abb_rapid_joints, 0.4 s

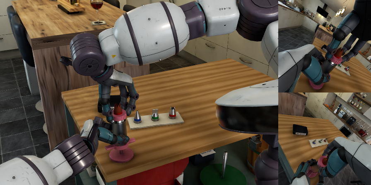R joints 163 5 -110 92 -76 104 -41, 696 102 166, -1 0 -100, 45 -89 -1, 43, tips 21 23 153, 30 86 155, 6 85 154. L joints 113 70 -79 132 38 -35 125, 695 109 85, 22 -86 -46, -97 -26 0, 39, tips 21 -26 153, 30 -85 155, 6 -85 154. Torso joints 276. Camera -120 368 647, 83 -34 -44, -39 -92 -3
T_ROB_R: MoveAbsJ [162.7,4.7,-109.9,91.7,-76.4,104.2,-41.3], vmax, fine, tool0;
T_ROB_R: g_MoveTo 42.5;
T_ROB_R: Set_thumb [21.4,22.8,153.1];
T_ROB_R: Set_index [30.4,86.3,155.1];
T_ROB_R: Set_middle [5.7,85.2,154.4];
T_ROB_L: MoveAbsJ [112.5,70.2,-79.4,132.5,38.1,-35.1,124.5], vmax, fine, tool0;
T_ROB_L: g_MoveTo 38.8;
T_ROB_L: Set_thumb [21.4,-25.9,153.2];
T_ROB_L: Set_index [29.6,-84.8,154.6];
T_ROB_L: Set_middle [6.4,-85.4,154.0];
Set_torso [275.8];

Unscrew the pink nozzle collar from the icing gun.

T_ROB_R: MoveAbsJ [157.0,17.4,-99.9,106.3,-97.9,89.3,-77.5], vmax, fine, tool0;
T_ROB_R: g_MoveTo 27.6;
T_ROB_R: Set_thumb [22.1,36.3,151.0];
T_ROB_R: Set_index [29.8,75.9,152.0];
T_ROB_R: Set_middle [6.0,81.4,152.9];
T_ROB_L: MoveAbsJ [112.6,70.2,-79.3,132.6,38.1,-35.2,124.6], vmax, fine, tool0;
T_ROB_L: g_MoveTo 23.7;
T_ROB_L: Set_thumb [23.2,-57.9,144.3];
T_ROB_L: Set_index [29.3,-63.5,148.2];
T_ROB_L: Set_middle [6.9,-73.7,150.2];
Set_torso [274.6];
